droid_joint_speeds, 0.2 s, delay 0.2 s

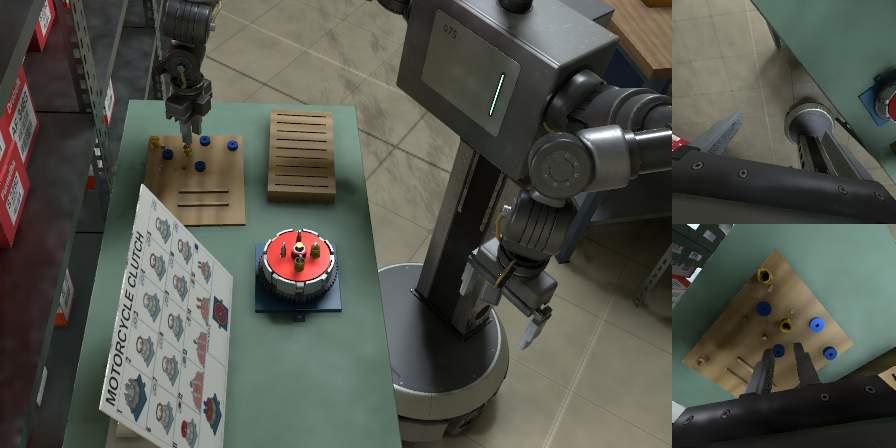R joints 106 50 -125 100 -67 7 21, 507 -408 88, 0 0 -100, -89 -45 0, 28. L joints -30 137 33 116 -64 31 149, 447 390 293, 0 0 -100, 0 -100 0, 110. Torso joints 777. Camera 1080 665 1151, -47 -48 -74, -78 62 9

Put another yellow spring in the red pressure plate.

[-0.05, 0.02, -0.01, -0.05, 0.04, -0.01, -0.06, 0.75, 0.00, 0.01, 0.02, 0.02, 0.00, 0.00, 0.03, 0.00, 0.001]
